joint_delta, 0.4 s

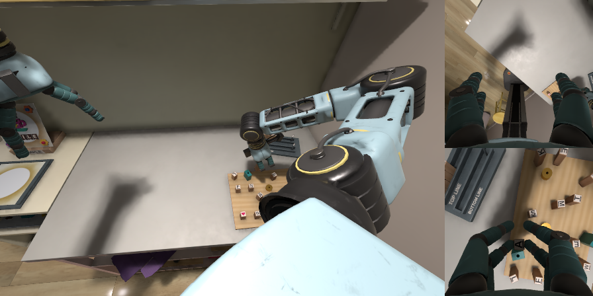R joints 47 98 -80 125 66 -80 -115, 262 -469 900, -19 -30 -93, -86 52 1, 13, tips 19 -15 131, 19 15 131, -19 16 131, -19 -15 131. L joints 122 -5 -106 48 -54 98 -39, 513 -31 1225, 0 0 -100, 0 -100 0, 112, tips 19 66 131, 19 -66 131, -19 -66 131, -19 66 131. Torso joints 762. Base. Camera 106 -60 1459, 44 -48 -76, -74 -68 0

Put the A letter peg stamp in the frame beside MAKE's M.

R501471530242578499402500t500500500i500499500m500497499r500503499 L500500500499500500499500 B500500500
